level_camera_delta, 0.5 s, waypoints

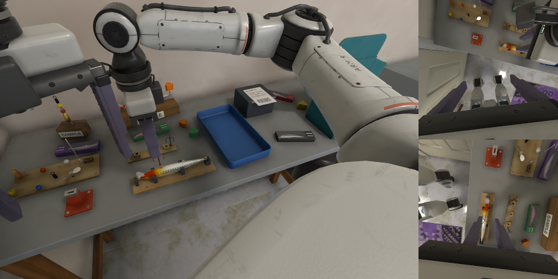R -136 340 342, 1 100 1, -36 0 93, 35. L -179 213 162, 0 100 0, 72 0 69, 128. Base. Camera 1297, 0 68 73, 100 0 0

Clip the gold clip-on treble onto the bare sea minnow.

R421507544499490501500 L499500500
